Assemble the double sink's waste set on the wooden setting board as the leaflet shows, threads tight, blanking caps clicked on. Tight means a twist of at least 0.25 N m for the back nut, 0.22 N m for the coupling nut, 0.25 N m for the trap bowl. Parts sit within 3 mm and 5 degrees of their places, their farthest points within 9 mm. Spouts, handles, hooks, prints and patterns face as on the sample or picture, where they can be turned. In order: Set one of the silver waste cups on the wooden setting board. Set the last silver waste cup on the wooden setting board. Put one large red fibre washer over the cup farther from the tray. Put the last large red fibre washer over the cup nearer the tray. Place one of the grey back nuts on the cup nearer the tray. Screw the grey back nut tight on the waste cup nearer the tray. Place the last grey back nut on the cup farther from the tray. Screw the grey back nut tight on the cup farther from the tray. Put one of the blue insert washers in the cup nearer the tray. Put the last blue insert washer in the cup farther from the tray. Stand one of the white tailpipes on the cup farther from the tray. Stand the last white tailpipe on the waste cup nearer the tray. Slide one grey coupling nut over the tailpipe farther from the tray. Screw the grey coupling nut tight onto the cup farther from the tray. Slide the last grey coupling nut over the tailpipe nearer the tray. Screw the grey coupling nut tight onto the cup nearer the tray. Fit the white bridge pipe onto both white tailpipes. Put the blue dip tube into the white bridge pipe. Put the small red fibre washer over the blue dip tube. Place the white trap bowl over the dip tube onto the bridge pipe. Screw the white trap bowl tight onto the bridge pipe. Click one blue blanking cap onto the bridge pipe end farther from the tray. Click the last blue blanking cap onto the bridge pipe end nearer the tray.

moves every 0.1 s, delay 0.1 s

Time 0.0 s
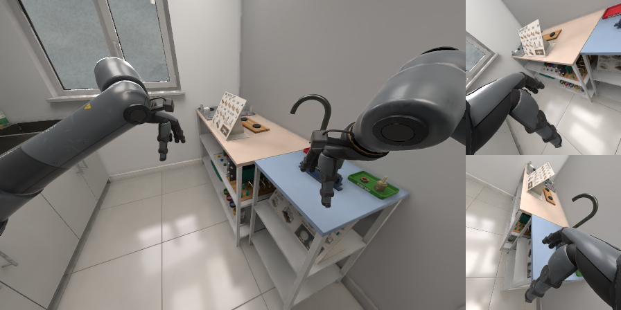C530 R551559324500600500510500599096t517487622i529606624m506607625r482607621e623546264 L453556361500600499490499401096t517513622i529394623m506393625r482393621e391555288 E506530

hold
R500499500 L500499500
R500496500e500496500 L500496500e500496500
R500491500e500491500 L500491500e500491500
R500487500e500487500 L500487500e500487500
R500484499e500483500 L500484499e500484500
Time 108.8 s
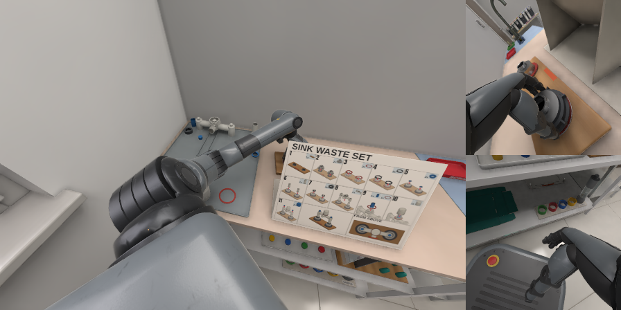C546 R540745239448585508578543546096t517487622i529606623m506607625r482607621e535623172 L576638379500600499403500526081t517503624i528406624m506405625r486457557e484599336 E554546

Lt500497500i500502500m500501500r500501500
Lt499501500i500499500m500499500
Lt499501500i500499500m500499500
Lt499501500i500499500m500499500
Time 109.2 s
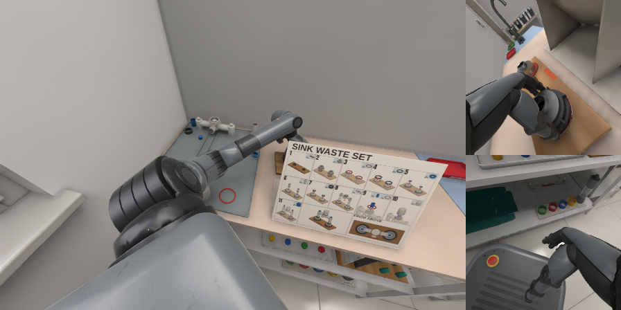C546 R540745239448585508578543546096t517487622i529606623m506607625r482607621e535623172 L576638379500600499403500526086t517506623i528403624m506403625r487458557e484599336 E554546

Lt500501500i500498500m500498500
Lt500506499i501491499m500490500r500501503
Lt500506499i501490499m500489500r500501505
Lt500505499i501494499m500493500r500502506
Lr500501506
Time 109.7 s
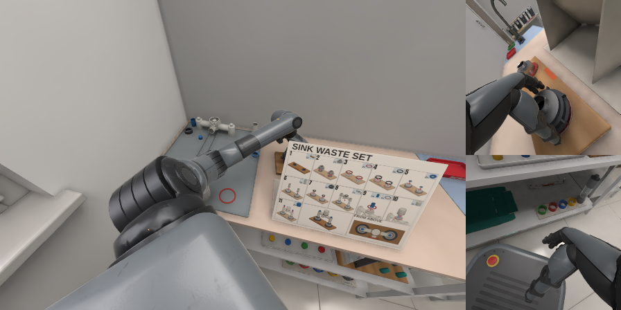C546 R540745239448585508578543546096t517487622i529606623m506607625r482607621e535623172 L576638379500600499403500526096t516512622i529393623m506393625r487459561e484599336 E554546

Lr500500505
hold
hold
Lr500500501
hold
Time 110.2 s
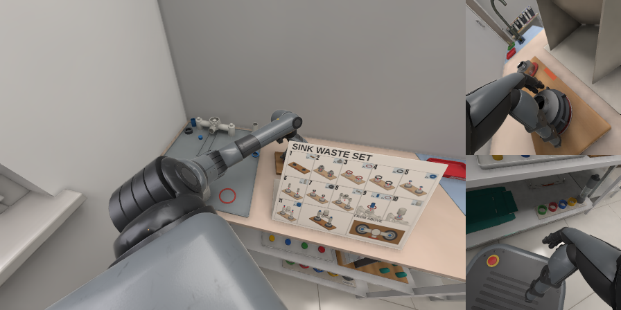C546 R540745239448585508578543546096t517487622i529606623m506607625r482607621e535623172 L576638379500600499403500526096t516512622i529394623m506393625r487460567e484599336 E554546

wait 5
L502499502499502497500
L507497508498505491500
L512495515496508486500
L519494521495509484500
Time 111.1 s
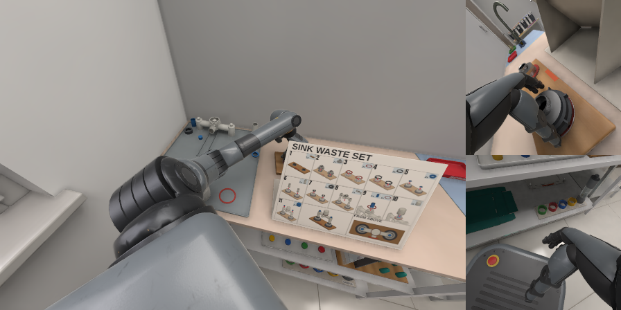C546 R540745239448585508578543546096t517487622i529606623m506607625r482607621e535623172 L578637382509600497405509531096t516512622i529394623m506393625r487460567e487597337 E554546

L526493520495507485500
L534494512495503488500
L537496500497500492500
L536498487499500496500
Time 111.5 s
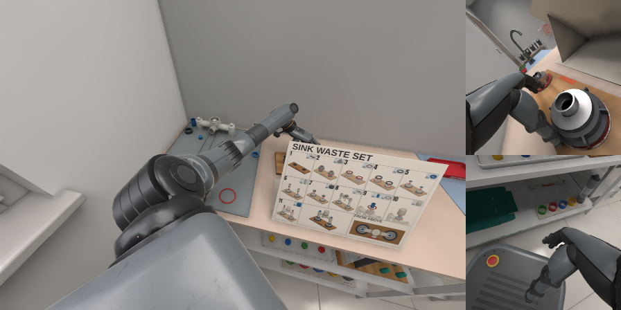C546 R540745239448585508578543546096t517487622i529606623m506607625r482607621e535623172 L591634388528595487412531536096t517513622i529394623m506393625r487460567e503588339 E554546

L530500477
L522500469
L511501463
L500501461
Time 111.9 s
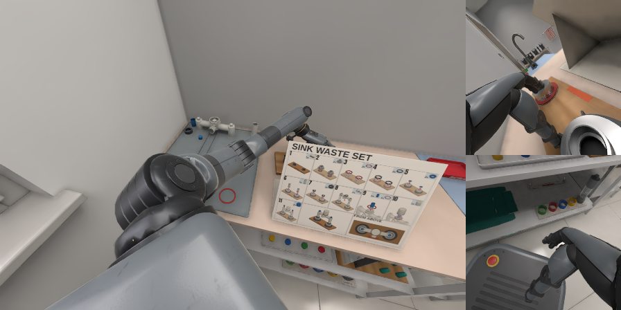C546 R540745239448585508578543546096t517487622i529606623m506607625r482607621e535623172 L603634377530595487413532537096t516513622i529394623m506393625r487460567e503593334 E554546

L487501463t501499500
L476500467
L468500477t502499500
L462500488500500500500
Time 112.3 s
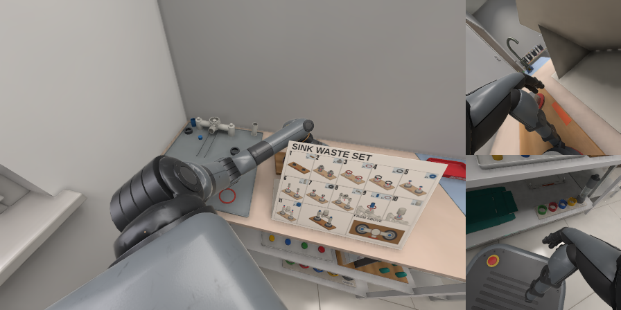C546 R540745239448585508578543546096t517487622i529606623m506607625r482607621e535623172 L596634362530595488413532536096t516512622i529394623m506393625r487460567e488605329 E554546

L461501500
L463501512t501501500
L468500523
L477500532t500503499
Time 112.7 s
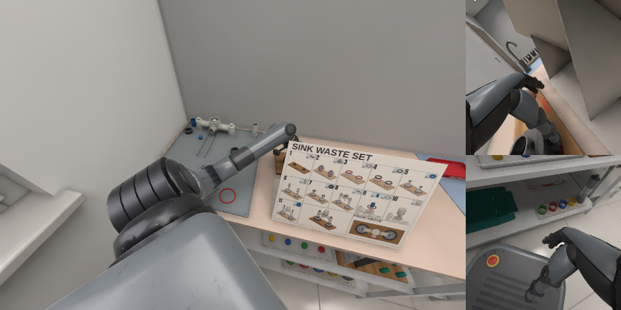C546 R540745239448585508578543546096t517487622i529606623m506607625r482607621e535623172 L580634364530595488413532536096t518511622i529394623m506393625r487460567e476607328 E554546

L489501537
L501500540t499503498
L512500538
L523500532
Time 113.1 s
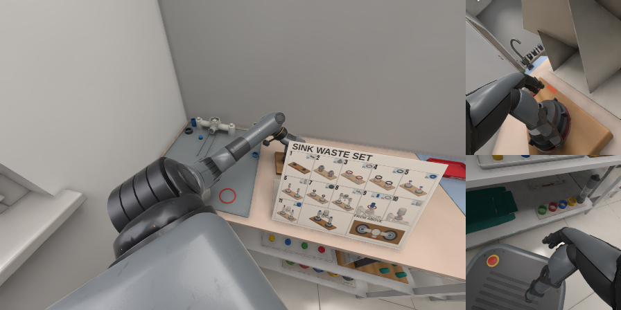C546 R540745239448585508578543546096t517487622i529606623m506607625r482607621e535623172 L577635380530594487413533536096t518514621i529394623m506393625r487460567e484600335 E554546

L532500523t498502499
L538499512t498502498
L539500500t498502499
L537500488
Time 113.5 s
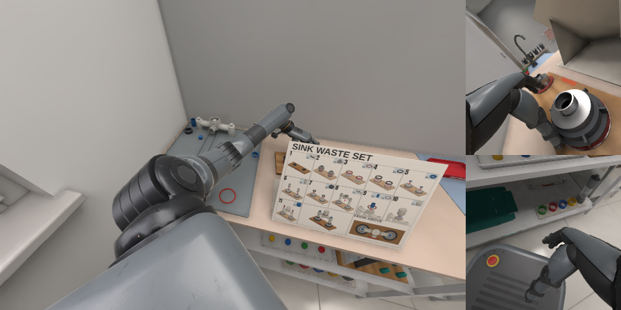C546 R540745239448585508578543546096t517487622i529606623m506607625r482607621e535623172 L591635388530595487413533536096t517517619i529394623m506393625r487460567e503588339 E554546

L532501477t498499500
L523500468
L512501463
L500501461
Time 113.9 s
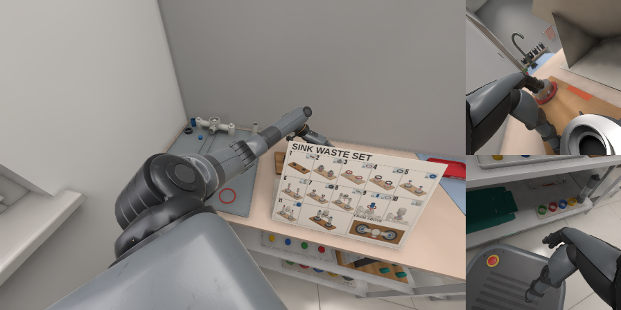C546 R540745239448585508578543546096t517487622i529606623m506607625r482607621e535623172 L603635377529595488413532537096t515518618i529394623m506393625r487460567e504594334 E554546

L488501463t502500501
L476501467
L468500476t503502500
L462500487
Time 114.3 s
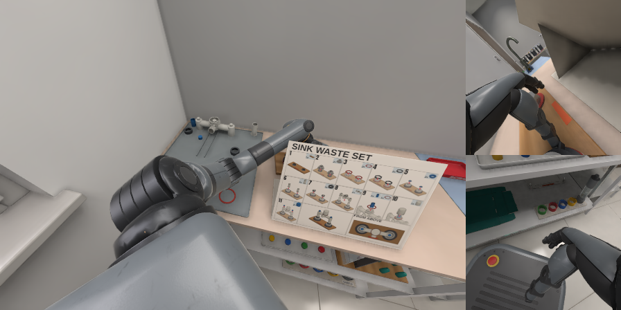C546 R540745239448585508578543546096t517487622i529606623m506607625r482607621e535623172 L597635362530595488413532537096t516514620i529394623m506393625r487460567e489606328 E554546

L460500500
L462500513t501502499
L468501523
L477501531
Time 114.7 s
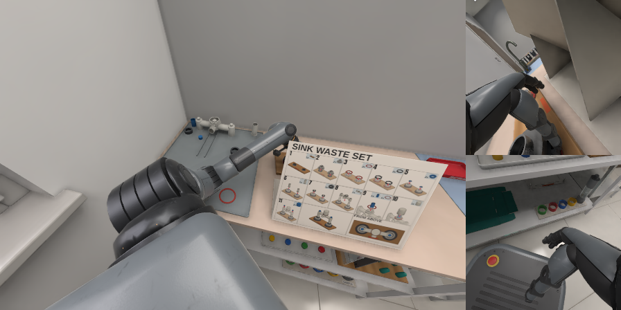C546 R540745239448585508578543546096t517487622i529606623m506607625r482607621e535623172 L581635364530595488413532536096t517516620i529394623m506393625r487460567e477608328 E554546

L487500537t500500501
L500499539t499499500
L512500538t499500499
L523500533t498501499
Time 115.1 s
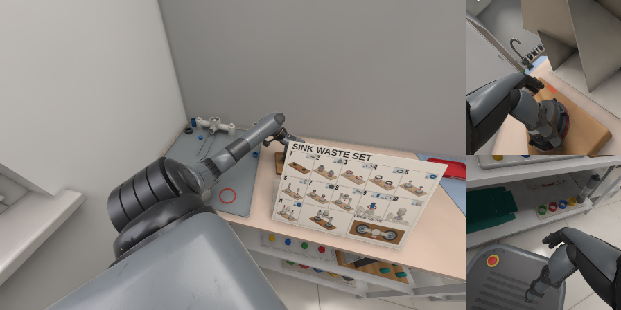C546 R540745239448585508578543546096t517487622i529606623m506607625r482607621e535623172 L577635379530595487413533536096t518516620i529394623m506393625r487460567e484600335 E554546

L531499523t498501499
L537500512
L539500500
L538500488
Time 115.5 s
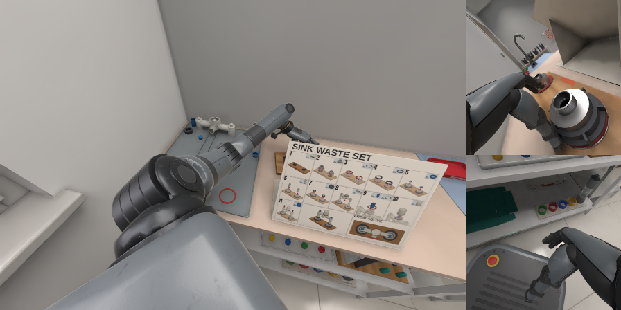C546 R540745239448585508578543546096t517487622i529606623m506607625r482607621e535623172 L591635388530595487413533536096t517518619i529394623m506393625r487460567e502588338 E554546

L532500478
L523501470
L513501464
L501501460
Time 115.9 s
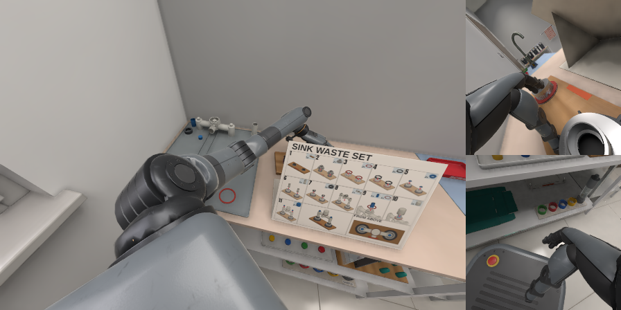C546 R540745239448585508578543546096t517487622i529606623m506607625r482607621e535623172 L603635377530595488413532537096t515518618i529394623m506393625r487460567e504593334 E554546

L488500462
L476500467
L468500476t502501500
L462500487
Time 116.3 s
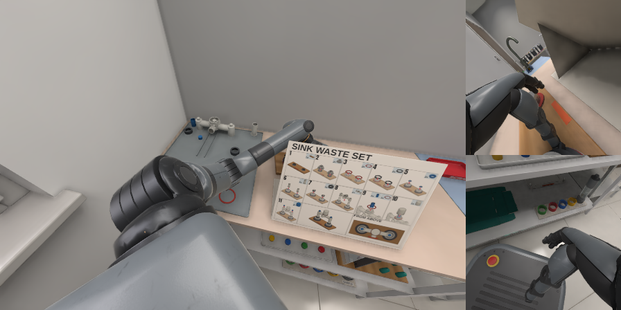C546 R540745239448585508578543546096t517487622i529606623m506607625r482607621e535623172 L597635362530595488413532537096t515515620i529394623m506393625r487460567e489606328 E554546

L467500496
L483500499t501502499
hold
L501500500
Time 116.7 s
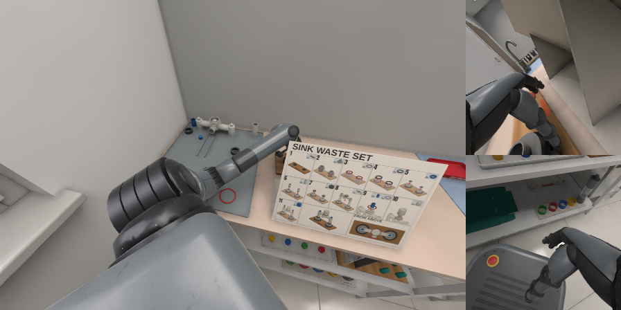C546 R540745239448585508578543546096t517487622i529606623m506607625r482607621e535623172 L586635360530595488413533536096t517516619i529394623m506393625r487460567e482609326 E554546

Lt501500500
Lt500497502
Lt500496503
L493500505
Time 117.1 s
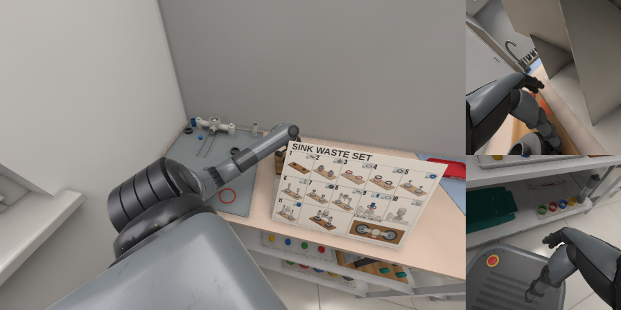C546 R540745239448585508578543546096t517487622i529606623m506607625r482607621e535623172 L586635360530595488413532536096t517515620i529394623m506393625r487460567e482609326 E554546

L479500513
L472500523
L475501532
L487501537t499502499
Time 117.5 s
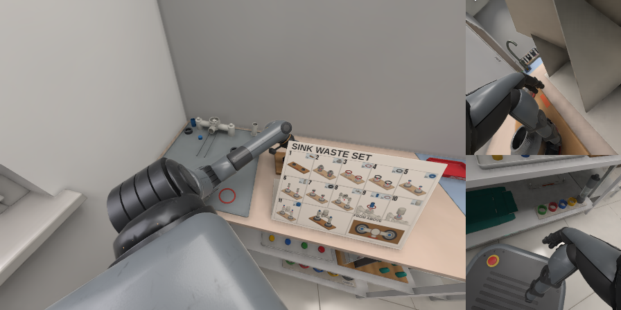C546 R540745239448585509578543546096t517487622i529606623m506607625r482607621e535623172 L578635367530595488413533536096t518511622i529394623m506393625r487460567e477607329 E554546

L501500540t499502499
L513500538
L524500532t499501500
L532499522t498500500
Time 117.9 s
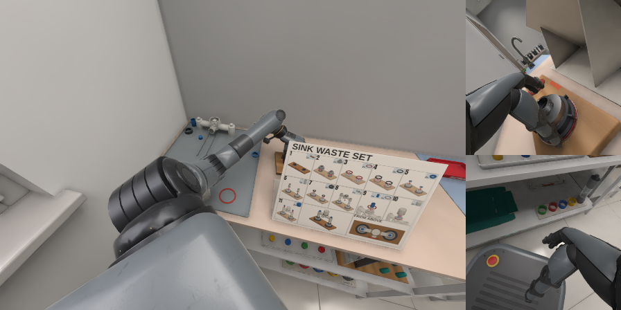C546 R540745239448585508578543546096t517487622i529606623m506607625r482607621e535623172 L579636383530595487413533536096t518514621i529394623m506393625r487460567e490597336 E554546

L537499512
L538500500
L537500488
L531500477
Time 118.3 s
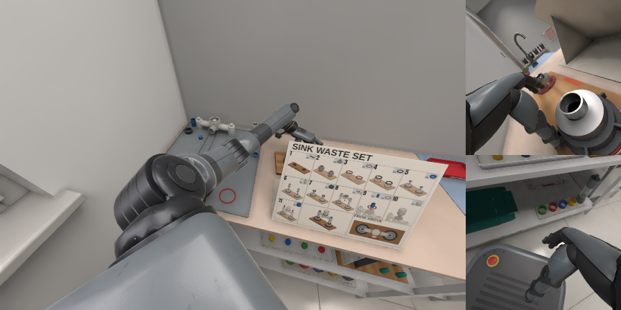C546 R540745239448585508578543546096t517487622i529606623m506607625r482607621e535623172 L595635387530595487413532537096t516515621i529394623m506393625r487460567e506587338 E554546

L523500468t500498501
L512501463t501498501
L500500461t502497501
L488500462
